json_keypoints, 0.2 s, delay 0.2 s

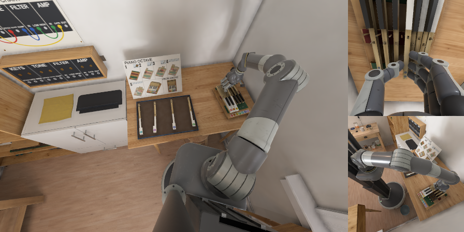R 760 -77 81, 4 10 -99, -53 85 6, 8, tips 0 -17 176, 30 15 178, 0 15 178, -30 15 178. Base. Camera 0 172 919, 42 11 -90, 25 -97 0
{"arm": {"points": [754.8, -88.7, 199.9, 767.5, -88.4, 79.7, 752.7, -64.6, 81.5], "thumb": [0.0, -16.7, 175.7], "index": [30.3, 15.2, 178.1], "middle": [0.0, 14.8, 178.1], "ring": [-30.3, 14.5, 177.8]}, "base": [0.0, 0.0, 0.000]}

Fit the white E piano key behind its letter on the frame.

{"arm": {"points": [754.9, -88.6, 199.9, 769.2, -91.0, 79.6, 751.1, -61.9, 81.8], "thumb": [0.0, -19.2, 175.8], "index": [30.3, 17.7, 178.1], "middle": [0.0, 17.3, 178.1], "ring": [-30.3, 17.0, 177.8]}, "base": [-0.1, 0.0, -0.001]}
